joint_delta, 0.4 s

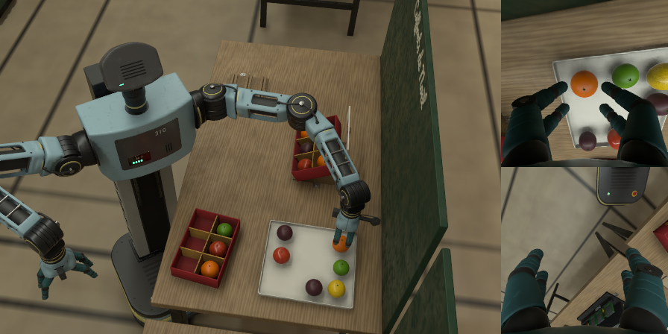R joints -3 119 11 117 -61 83 119, 387 -351 238, 0 0 -100, 0 100 0, 112, tips 19 -66 131, 19 66 131, -19 66 131, -19 -66 131. L joints 98 56 -111 64 -79 79 -39, 548 444 88, 0 0 -100, 71 -71 0, 46, tips 19 31 130, 19 -31 131, -19 -31 131, -19 31 131. Torso joints 699. Base. Camera 1198 -250 1581, -54 30 -79, 47 88 1

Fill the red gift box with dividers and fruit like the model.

Ri500500500m500500500 L463494498494499463500501t500500500i500500500m500500500r500500500 B500500500
